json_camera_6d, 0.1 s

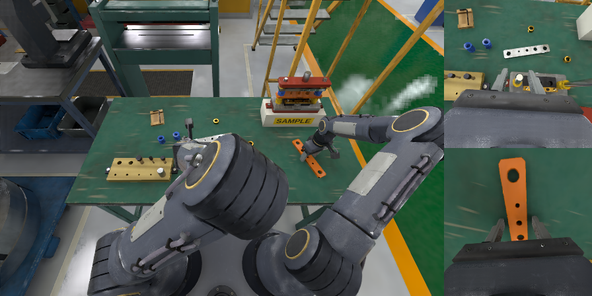R 408 40 877, 0 55 83, -93 31 -20, 60. L -93 -8 724, 1 -12 99, 100 2 -1, 43. Base. Head 0 56. Camera 765, 0 -56 -83
{"right": {"position": [0.408, 0.040, 0.877], "rotation": [0.369, 0.774, -0.515, -0.929, 0.308, -0.203], "gripper": 0.060}, "left": {"position": [-0.093, -0.008, 0.724], "rotation": [0.015, -0.993, -0.121, 1.000, 0.016, -0.010], "gripper": 0.043}, "base": [0.000, 0.000, 0.000], "head": [0.000, 0.979]}

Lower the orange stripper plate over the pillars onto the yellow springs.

{"right": {"position": [0.408, 0.040, 0.876], "rotation": [0.369, 0.773, -0.516, -0.930, 0.306, -0.206], "gripper": 0.021}, "left": {"position": [-0.098, -0.027, 0.702], "rotation": [0.029, -0.995, -0.098, 0.999, 0.031, -0.019], "gripper": 0.043}, "base": [0.000, 0.000, 0.000], "head": [-0.001, 0.979]}
